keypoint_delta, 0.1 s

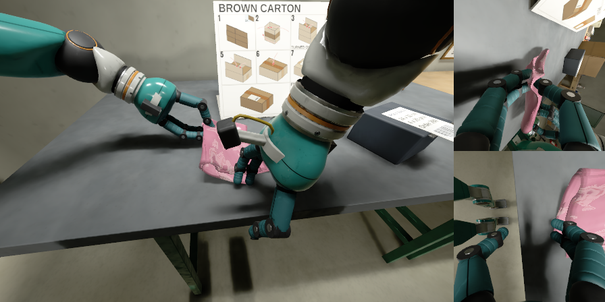R 36 219 139, -28 96 3, -11 -6 99, 70, tips 0 -44 145, 12 43 146, -12 43 147. L -46 197 308, 78 62 9, 62 -78 6, 0, tips 0 11 144, 12 -2 147, -12 -1 145. Base. Head -7 40. Camera 237, 0 65 76, 100 0 0

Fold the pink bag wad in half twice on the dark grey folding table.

R511502503502499493501501502t500500500i500500500m500500500 L500500500503497501497504500t500477487i500521488m500516491 B500500500 E501500
